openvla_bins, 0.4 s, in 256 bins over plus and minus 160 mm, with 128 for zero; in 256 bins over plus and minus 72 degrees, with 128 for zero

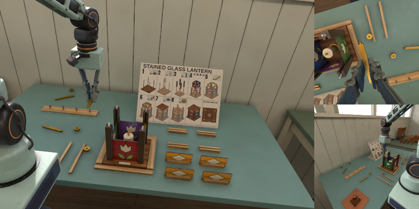R -247 -31 821, -8 85 52, -99 -11 2, 11. Base. Camera 657, 8 -85 -51

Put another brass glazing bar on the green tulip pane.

142 134 125 128 128 128 0 128 128 128
